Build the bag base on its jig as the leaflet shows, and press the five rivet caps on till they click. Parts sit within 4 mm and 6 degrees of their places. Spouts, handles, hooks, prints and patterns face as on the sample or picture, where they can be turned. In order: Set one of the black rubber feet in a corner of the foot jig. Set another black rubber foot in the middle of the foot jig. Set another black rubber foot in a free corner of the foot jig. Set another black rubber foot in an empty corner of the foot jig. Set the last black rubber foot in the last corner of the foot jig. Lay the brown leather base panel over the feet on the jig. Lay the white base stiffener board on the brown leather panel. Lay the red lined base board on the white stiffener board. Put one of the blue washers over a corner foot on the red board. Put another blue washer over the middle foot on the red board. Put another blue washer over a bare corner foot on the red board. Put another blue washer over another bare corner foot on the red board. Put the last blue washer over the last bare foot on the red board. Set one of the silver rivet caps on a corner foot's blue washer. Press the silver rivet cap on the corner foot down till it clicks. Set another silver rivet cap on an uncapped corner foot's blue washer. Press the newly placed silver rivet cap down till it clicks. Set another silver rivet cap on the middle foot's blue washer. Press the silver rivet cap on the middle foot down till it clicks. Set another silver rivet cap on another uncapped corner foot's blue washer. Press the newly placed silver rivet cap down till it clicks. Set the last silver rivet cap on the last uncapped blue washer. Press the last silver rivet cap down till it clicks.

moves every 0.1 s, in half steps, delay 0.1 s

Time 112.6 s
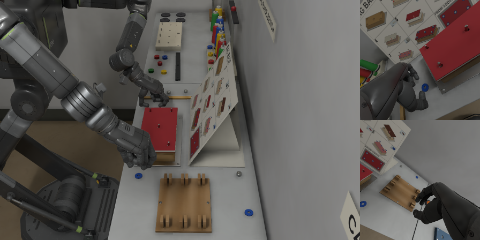C535 R465663442500600500600500496018t515530625i524563625m506563625r490540566l478539559e388560456 L467706568500600500400500504020t517478606i517429608m507456574r490459566l479461560e455626641

hold
L498500502
L498512502
L498524500
L498530500
L498528500e498514490
L498516502
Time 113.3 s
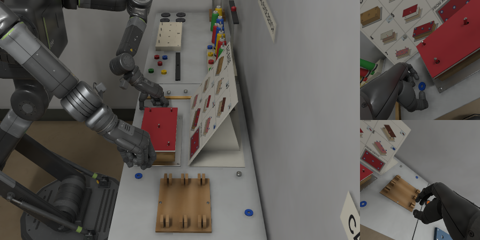C535 R465663442500600500600500496018t515530625i524563625m506563625r490540566l478539559e388560456 L467711568500600500400500504020t517478606i517429608m507457574r490459566l479461560e454629641

hold
hold
hold
Lt500497500i500503500
Lt500495500i500505500
hold
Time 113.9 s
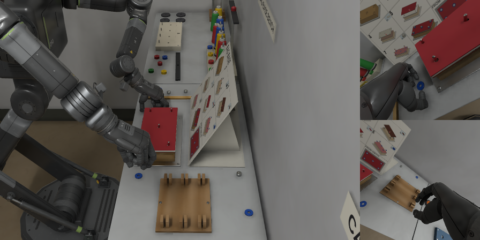C535 R465663442500600500600500496018t515530625i524563625m506563625r490540566l478539559e388560455 L467712568500600500400500504018t517476606i517430607m507457574r490459566l479461560e454630640

Li500505500
Li500504501
Lt500498500i500504501
Lt501497500i501505500
Lt501496500i501505500
